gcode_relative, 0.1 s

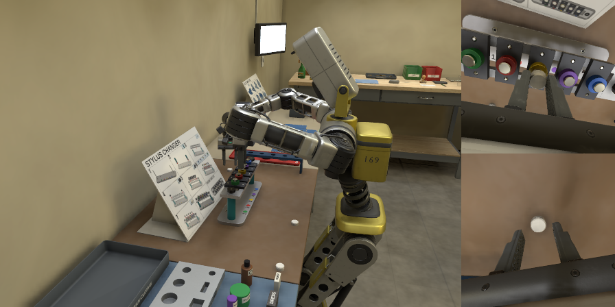R 517 -259 45, 0 0 -100, 97 26 0, 41. L 387 28 166, 0 0 -100, 0 -100 0, 24. Base. Camera 63 1332 707, 26 -90 -35, -96 -27 0

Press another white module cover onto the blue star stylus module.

T1 G91 G1 X0.4 Y-0.1 Z-8.7
T2 G91 G1 X-0.6 Y0.5 Z-6.2 A0.0 B0.0 C0.0 S0.0
